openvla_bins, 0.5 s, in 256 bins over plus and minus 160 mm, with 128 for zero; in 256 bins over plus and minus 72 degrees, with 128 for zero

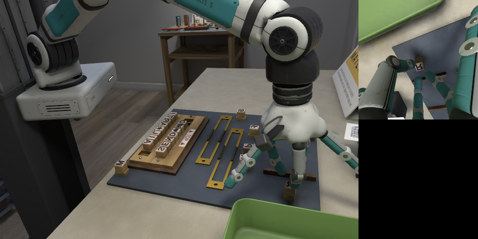R 207 100 526, 16 90 42, 13 -44 89, 28, tips 0 -22 147, 113 -37 129, 13 18 146, -13 18 147, -113 -37 129. Base. Camera 408, -10 -89 -45

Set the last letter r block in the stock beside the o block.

126 143 140 128 128 128 44 128 128 128 128 128 128 128 128 128 128 128 128 128 128 128 128 128 128
